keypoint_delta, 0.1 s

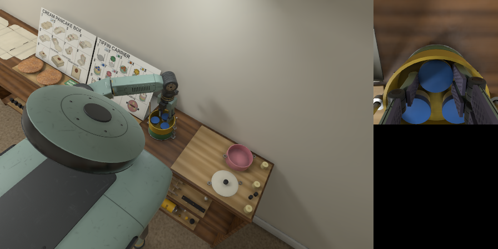R 26 943 757, 0 100 0, 84 0 -54, 45. Base. Camera 1037, 12 79 60, 99 -15 0

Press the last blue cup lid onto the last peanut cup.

R499500500487500508513500492 B500500500
